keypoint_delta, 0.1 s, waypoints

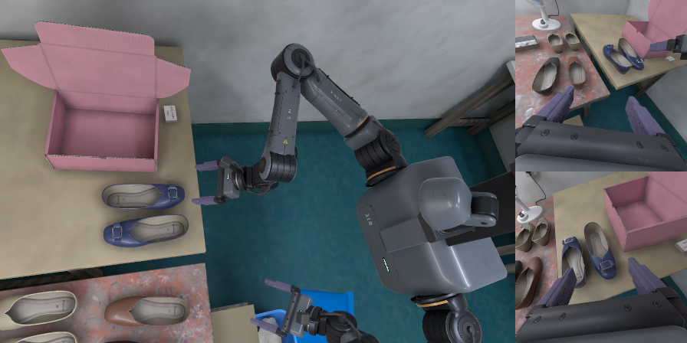R 95 1002 353, -78 62 3, 3 0 100, 94. L 279 976 30, -78 54 31, 37 0 93, 94. Base. Camera 1173, 24 90 37, 97 -26 0

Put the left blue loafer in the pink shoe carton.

R500510500500500500500500500 L499509500502502500502502500 B500500500
